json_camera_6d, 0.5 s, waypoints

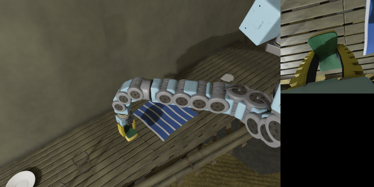R -66 204 1211, 10 75 65, 77 -47 42, 43. Base. Camera 1046, -10 -75 -65
{"arm": {"position": [-0.066, 0.204, 1.211], "rotation": [-0.625, -0.463, 0.628, 0.774, -0.472, 0.422], "gripper": 0.043}, "base": [0.000, 0.000, 0.000]}

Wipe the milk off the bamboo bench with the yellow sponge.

{"arm": {"position": [-0.066, 0.204, 1.211], "rotation": [-0.624, -0.464, 0.629, 0.775, -0.471, 0.421], "gripper": 0.040}, "base": [0.014, 0.000, -0.064]}
